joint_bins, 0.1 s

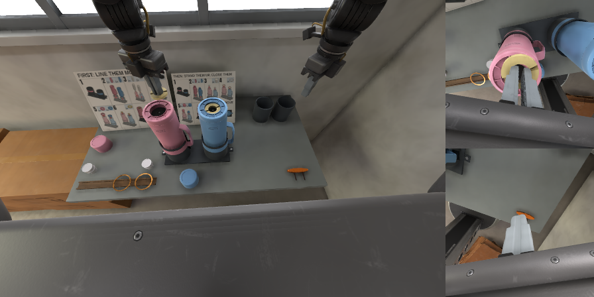R joints 130 37 -125 109 -72 27 121, 497 -300 364, -1 0 -100, 58 -81 -1, 0. L joints 123 21 -116 99 -73 28 141, 532 184 364, 0 0 -100, -41 -91 0, 6. Torso joints 734. Base. Camera 116 -3 693, 49 -3 -87, -6 -100 0

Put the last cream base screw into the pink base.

128 128 128 128 128 128 128 1 128 130 129 132 128 126 130 25 128 128 128 128
